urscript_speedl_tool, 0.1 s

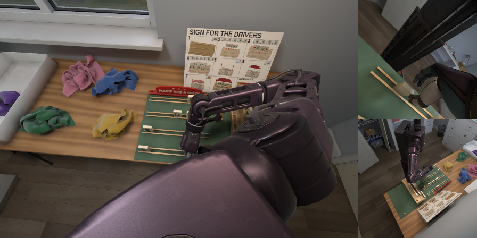R 41 560 145, -16 99 5, -13 3 -99, 25, tips 13 20 104, 20 58 105, 5 58 105, -8 34 55, -18 33 50. Base. Head -32 64. Camera 654, 0 90 44, 100 0 0

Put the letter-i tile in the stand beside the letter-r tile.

speedl(in_tool([0.001, 0.014, 0.014, 0.02, 0.02, -0.08]), a=5)
rq_move(175)
set_thumb([0.000, 0.000, 0.000])
set_index([0.000, 0.000, 0.000])
set_middle([0.000, 0.000, 0.000])
set_ring([0.000, 0.000, 0.000])
set_little([0.000, 0.000, 0.000])
set_base([0.000, 0.000, 0.00])
set_head([0.00, 0.00])
